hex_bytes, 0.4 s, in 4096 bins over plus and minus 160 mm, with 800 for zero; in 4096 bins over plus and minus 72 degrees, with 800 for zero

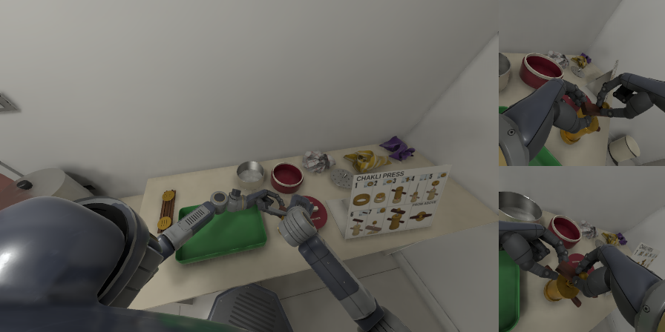R 161 589 281, 5 99 11, 45 -12 89, 10, tips 20 35 122, 22 55 123, 6 65 125, -10 43 56, -22 42 51. L 116 609 307, 83 30 -47, -49 0 -87, 27, tips 15 -25 125, 23 -68 125, 7 -68 125, -10 -40 66, -21 -39 60. Base. Head 20 49. Camera 761, 0 75 66, 100 0 0

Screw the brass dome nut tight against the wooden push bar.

7F77FE7E1800800800E727F26EF86E8108428118018DF85A800800800800800800800800800800800800BAE8008008008008008008017F47F8800800800800800800800800800800800
